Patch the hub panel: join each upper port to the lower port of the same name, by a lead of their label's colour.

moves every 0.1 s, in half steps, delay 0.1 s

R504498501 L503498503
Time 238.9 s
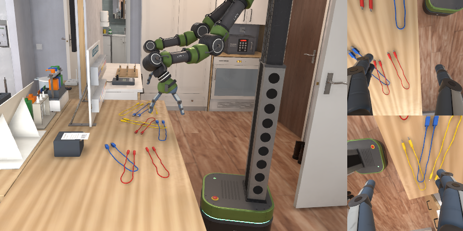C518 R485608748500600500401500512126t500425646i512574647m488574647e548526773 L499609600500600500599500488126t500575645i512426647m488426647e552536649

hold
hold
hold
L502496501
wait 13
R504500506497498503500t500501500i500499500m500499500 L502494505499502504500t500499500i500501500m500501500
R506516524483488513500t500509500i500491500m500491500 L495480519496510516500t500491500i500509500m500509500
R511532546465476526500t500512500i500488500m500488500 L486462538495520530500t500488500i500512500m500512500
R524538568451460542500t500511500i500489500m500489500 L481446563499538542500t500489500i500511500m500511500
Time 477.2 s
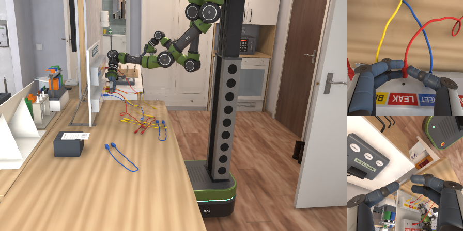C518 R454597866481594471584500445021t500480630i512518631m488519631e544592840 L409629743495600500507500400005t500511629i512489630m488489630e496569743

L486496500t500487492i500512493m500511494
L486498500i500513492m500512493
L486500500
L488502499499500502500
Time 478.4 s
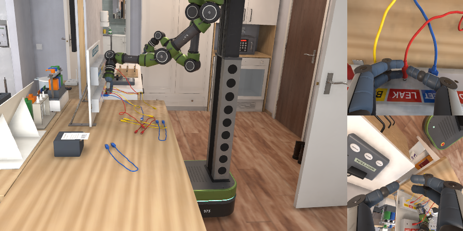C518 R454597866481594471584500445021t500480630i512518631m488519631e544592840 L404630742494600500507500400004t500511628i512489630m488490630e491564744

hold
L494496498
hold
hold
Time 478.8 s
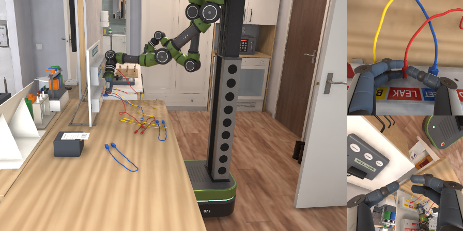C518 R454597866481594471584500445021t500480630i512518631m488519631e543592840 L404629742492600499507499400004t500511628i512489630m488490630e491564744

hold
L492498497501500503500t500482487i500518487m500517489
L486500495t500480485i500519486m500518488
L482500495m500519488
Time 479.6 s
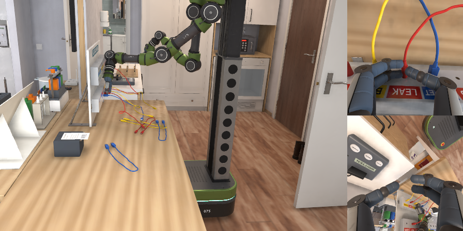C518 R455597866481594471584500445021t500480630i512518631m488519631e543592840 L402630742491600499507500400002t500508626i512489630m488489630e489562744

L497498498
hold
hold
hold
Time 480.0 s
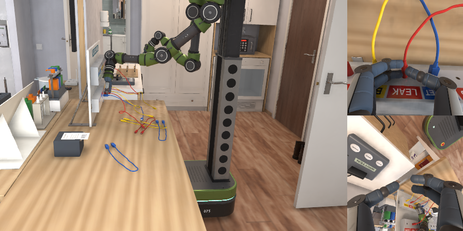C518 R454597866481594471584500445021t500480630i512518631m488519631e543592840 L402630742491600499507500400002t500508626i512489630m488489630e490563744

L497498498
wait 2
Lt500484487i500516489m500517489
Lt500494496i500507495m500507495
Lt500506502i500497499m500496499
Lt500511504i500493500m500492500
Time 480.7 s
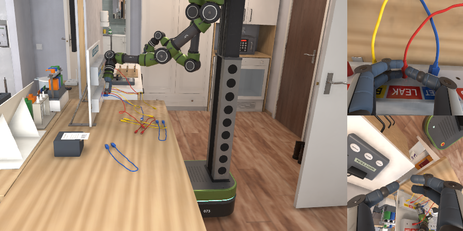C518 R454597866481594471584500445021t500480630i512518631m488519631e543592840 L402630742491600499507500400002t500509626i512489630m488489631e490564744

Lt500512504i500492500m500492500
hold
Lt500503501i500498501m500498501
Lt500499500
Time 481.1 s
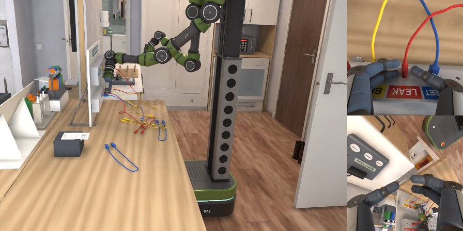C518 R454597866481594471584500445021t500480630i512518631m488519631e543592840 L402630742490600499507500400022t500520630i512481630m488481630e490563744

R503504485 L508488498m500501500
R508512460500496500500 L526470501
R518522427501490498500 L554454498
R528530398504482498500 L587444493
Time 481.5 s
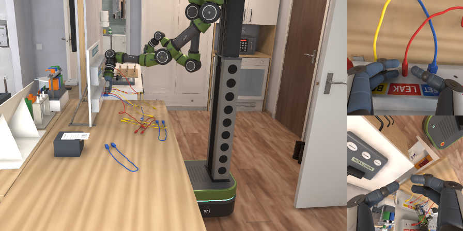C518 R454599863481594471584500446021t500480630i512518631m488519631e545592840 L403628742491600499507500400021t500520630i512481631m488481631e492565744

R534538375507474497500 L610442480499506502500
R536544358507464497500 L625446466499514504500
R534548349508456496500 L630454448500524507500
R535550345508450496500 L629456428502532508500
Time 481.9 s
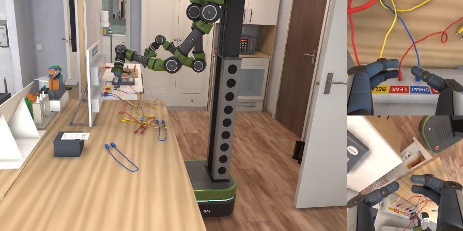C518 R459605843488595472591500459021t500480630i512518631m488519631e556591837 L420619739488599499502500400021t500519630i512481631m488481631e506577741

R534552342509446497500 L624458410500540510500
R537552342509444497500 L620456398501546513500
R537552342511442498500 L617456391502550516500
R537552342511440498500 L615456387503554517500
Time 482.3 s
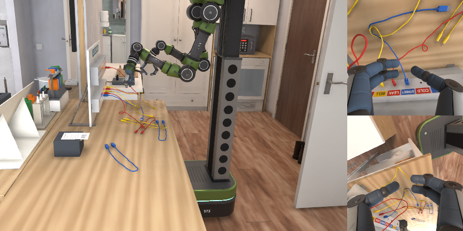C518 R464613819498597476599499487021t500480630i512518631m488519631e562590843 L439612725483598504481500402021t500519630i512481631m488481631e529588734

R536552341513440499500 L612456385504554515500
R537552339512440501500 L610456384504552515500
R536552341512442501500 L606456386504550515500
R536554341509444501500 L604456389505546513500
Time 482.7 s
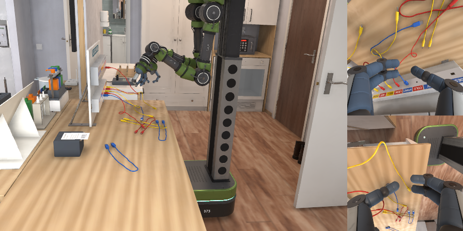C518 R470622794505599484598498520021t500480630i512518631m488519631e557591848 L456606707477596513453501412021t500519630i512481631m488481631e550592730

R536556343509448501500 L597460396505540511500
R537558346508454503500 L587464407503532509500
R534564361506462502500 L573470421503522507500
R528572384503470502500 L559476438
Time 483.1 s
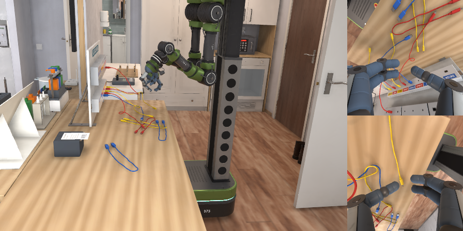C518 R475631769507599491589497546021t500480630i512518631m488519631e547592844 L471600691475594521435500424021t500519630i512481631m488481631e558592732

R520572417502480501500 L542482459
R511564452 L525488478
R505550479
R503534492
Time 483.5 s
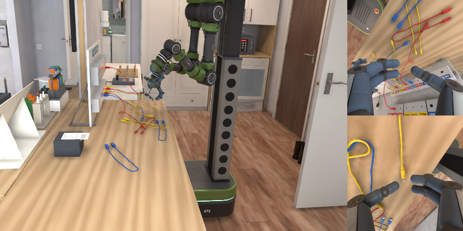C518 R478642756508600494583497555021t500480630i512518631m488519631e541592838 L477597684475594523433500426021t500519630i512481631m488481631e557592731

R503520499
hold
hold
hold
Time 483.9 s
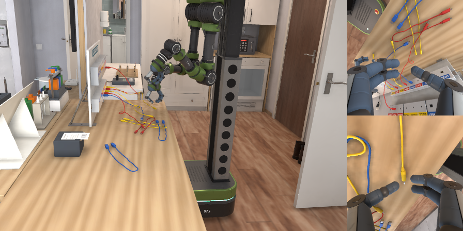C518 R478645756508600494583497556021t500480630i512518631m488519631e541592838 L477597684475594523433500426021t500519630i512481631m488481631e557592731

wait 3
R501500503
R499500504
L502498504
hold
hold
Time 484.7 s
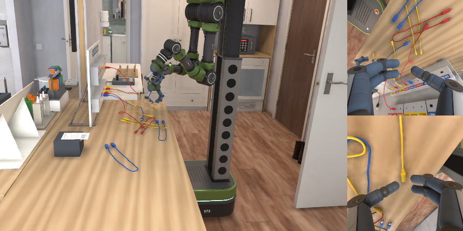C518 R478646756508599494583497555021t500480630i512518631m488519631e541592838 L477597684475594523433500426021t500519630i512481631m488481631e557592731

hold
hold
R502520501
R501540498
R501550498
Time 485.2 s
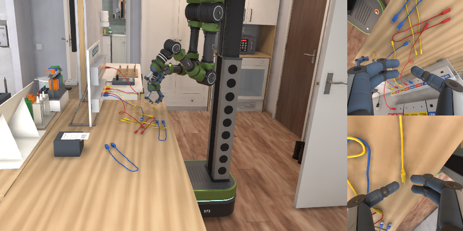C518 R478647756508599494583497555021t500480630i512518631m488519631e541592838 L477597684475594523433500426021t500519630i512481631m488481631e557592731

R501546498499498502500
R502536501
R502526501
R503518502
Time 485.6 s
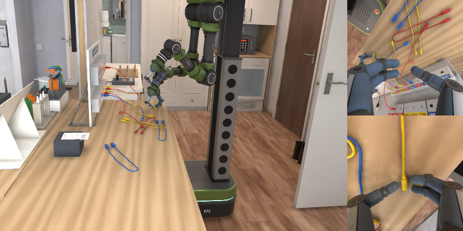C518 R478655756507600494583497556021t500480630i512518631m488519631e541592838 L477597684475594523433500426021t500519630i512481631m488481631e557592731

R502510501
R503508502m500500499
Rt500499501
hold
Rt500498501
Rt500498502
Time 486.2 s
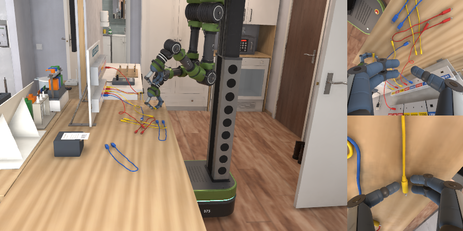C518 R478655756507600493583498556020t500482628i512518630m488519630e541592838 L477597684475594523433500426021t500519630i512481631m488481631e557592731

Ri500501500
hold
Rt500497502
Rt500502502i500496500m500496500
Rt500503501m500495500
Rt500504501i500495500
Rt500504501i500495500m500495500
Rt500504501i500495500m500495500
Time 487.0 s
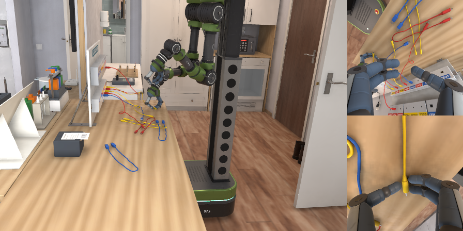C518 R478655755507600493583499556011t500486628i512513630m488514630e541592838 L477597684475594523433500426021t500519630i512481631m488481631e557592731

R504506505t500504501i500495500m500495500
Rt500499501i500500501m500499500
Rt500501499i500499499m500499499
Rt500503498i500498498m500498498
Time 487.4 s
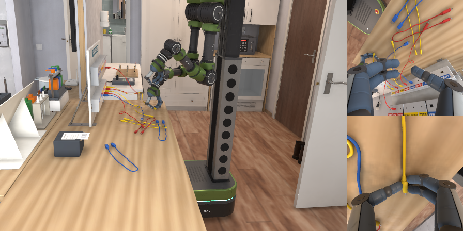C518 R478655755507600493583498556007t500487629i512511631m488511631e541592838 L477597684475594523433500426021t500519630i512481631m488481631e557592731

Rt500504498i500497498m500497498
R504504505
R504496505
R504486505
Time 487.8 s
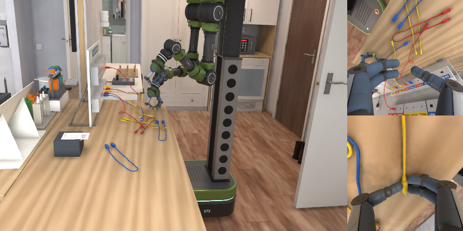C518 R478656755507600493583498556006t500488628i512511630m488511630e541592838 L477597684475594523433500426021t500519630i512481631m488481631e557592731

R502476504
R502468501
R502464501
R502464501t500502499i500498499m500498499
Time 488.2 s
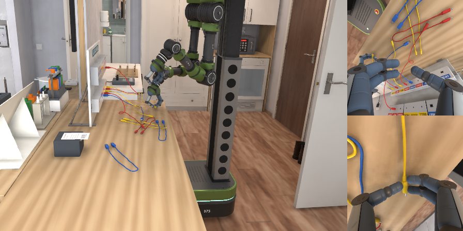C518 R478652756507600493583498556006t500488628i512511630m488511630e541592838 L477597684475594523433500426021t500519630i512481631m488481631e557592731

R502466501
R502470501
R502476501
R502482501
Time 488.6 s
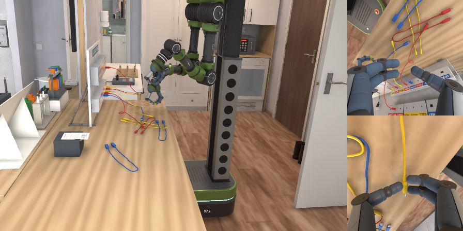C518 R478647756507600493583498556006t500488628i512511630m488511630e541592838 L477597684475594523433500426021t500519630i512481631m488481631e557592731

hold
hold
hold
hold
R497476501500506500500t500504499i500496499m500497499
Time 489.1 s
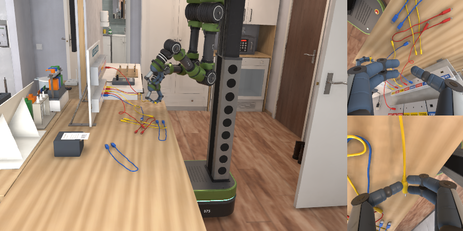C518 R478646756507600493583498556006t500488628i512511630m488511630e541592838 L477597684475594523433500426021t500519630i512481631m488481631e557592731

R493450500500512500500t500505498i500496498m500496498
R481426499502530501500
R472414498502550501500i500495498m500495498
R465414498503566502500
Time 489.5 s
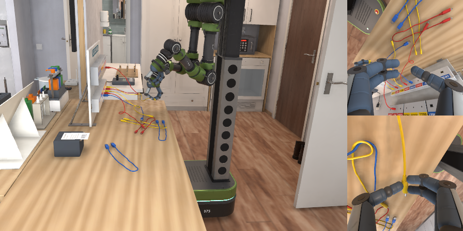C518 R476638756507600493588498548006t500488628i512511630m488511630e540592837 L477597684475594523433500426021t500519630i512481631m488481631e557592731

R459418496502574504500
R455426499502578504500
R452428496503580502500
R449430497503580502500
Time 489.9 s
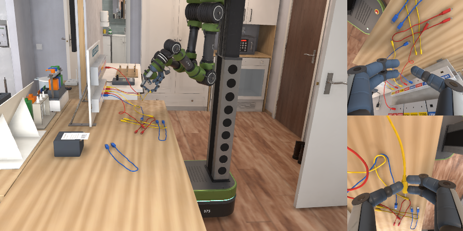C518 R469626755502600492599498510005t500488628i512511630m488510630e536592830 L477597684475594523433500426021t500519630i512481631m488481631e557592731

R446428497503580502500t500506497i500495497
R443428498504572501500t500507496i500494497m500494497
R443430498504562501500t500505498i500495498m500495498
R450438500504542501500
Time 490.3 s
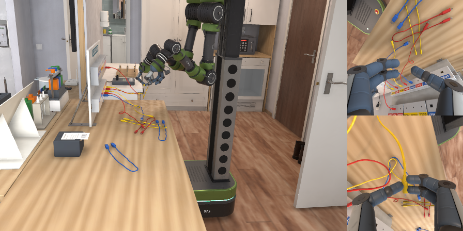C518 R461615754499600494595499469005t500488628i512511630m488510630e527589819 L477597684475594523433500426021t500519630i512481631m488481631e557592731

R458450501502524501500
R474468502t500505497
R487482501
hold
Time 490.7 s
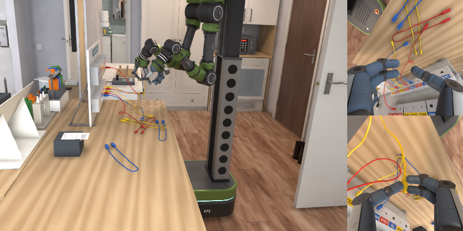C518 R454607754498600495589500455005t500488629i512511631m488510630e520585812 L477597684475594523433500426021t500519630i512481631m488481631e557592731

hold
hold
hold
R502494504 L502494501
R502482504e500482500 L502482501e498482499
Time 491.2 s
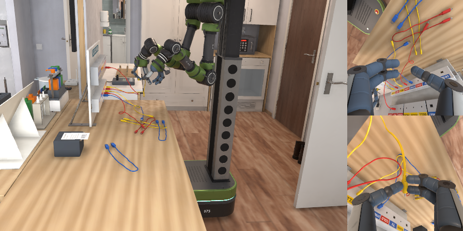C518 R454607754498600495589500455005t500488628i512511631m488510630e520585811 L477597684475594523433500426021t500519630i512481631m488481631e557592731

R502462504e500464500 L502462501e498464499
R502444501e498448499 L502444501e498448499
R503436502e498442496 L503434502e495442497
R503434502e498440496 L502434504e495442497
